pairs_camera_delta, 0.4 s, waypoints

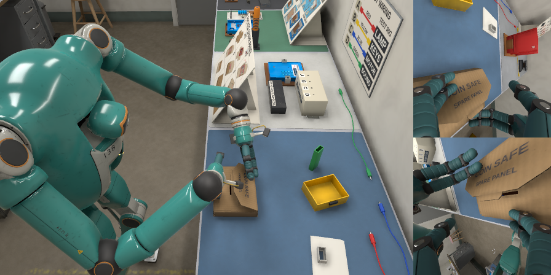R 37 113 998, 15 -2 99, -15 99 4, 96, tips 0 -57 146, 12 55 147, -12 58 147. L 136 112 971, 19 98 -9, -18 -6 -98, 94, tips 0 57 146, 12 -56 147, -12 -53 147. Base. Camera 881, -3 -70 -72

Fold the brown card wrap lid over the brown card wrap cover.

R: position x=+0 y=+6 z=+5 rotation rx=+0.4 ry=-0.2 rz=+0.4 grip=+11 thumb thumb_x=+0 thumb_y=+0 thumb_z=+0 index index_x=+0 index_y=+11 index_z=-2 middle middle_x=+0 middle_y=+9 middle_z=-1 | L: position x=-1 y=+4 z=+0 rotation rx=-0.1 ry=-0.2 rz=+0.3 grip=-1 thumb thumb_x=+0 thumb_y=-2 thumb_z=+0 index index_x=+0 index_y=+1 index_z=+0 middle middle_x=+0 middle_y=+1 middle_z=+0
